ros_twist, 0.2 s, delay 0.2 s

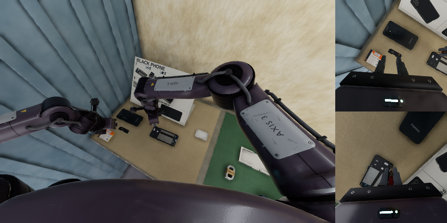R 470 117 909, 0 -1 -100, 95 32 0, 10. L 404 321 970, 45 4 -89, 8 -100 0, 30. Base. Head 5 54. Camera 128 10 1506, 58 5 -81, 9 -100 0

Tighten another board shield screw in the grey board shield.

right_twist: {linear: {x: 0.000, y: 0.002, z: -0.002}, angular: {x: -0.01, y: 0.01, z: 0.20}}
right_gripper: {position: 0.000}
left_twist: {linear: {x: 0.000, y: 0.000, z: 0.000}, angular: {x: 0.00, y: 0.00, z: 0.00}}
left_gripper: {position: 0.030}
cmd_vel: {linear: {x: 0.000, y: 0.000}, angular: {z: 0.00}}
head: {pan: 0.00, tilt: 0.00}
